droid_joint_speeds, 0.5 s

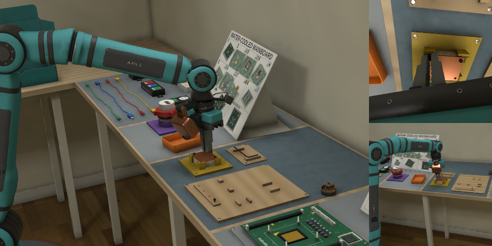R joints -41 9 100 0 71 144, 572 437 35, 1 0 -100, 97 -23 1, 5. Camera 1596 -920 763, -59 73 -35, 79 60 -8

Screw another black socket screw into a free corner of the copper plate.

[0.00, 0.00, 0.00, 0.01, 0.01, -0.73, 0.82]
